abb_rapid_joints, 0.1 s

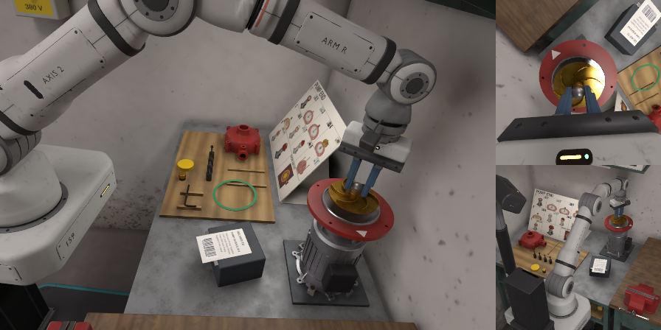R joints -4 45 63 0 72 120, 732 48 280, 0 1 -100, -90 45 0, 22. Torso joints 476. Base. Camera 507 -429 637, 1 82 -58, 99 7 11
MoveAbsJ [-3.9,45.2,62.6,0.4,72.3,120.2], vmax, fine, tool0;
g_MoveTo 22.0;
Set_torso [475.7];
Set_base [0.0,0.0,0.0];

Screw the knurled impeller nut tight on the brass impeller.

MoveAbsJ [-3.8,45.2,62.7,0.1,72.1,147.0], vmax, fine, tool0;
g_MoveTo 0.2;
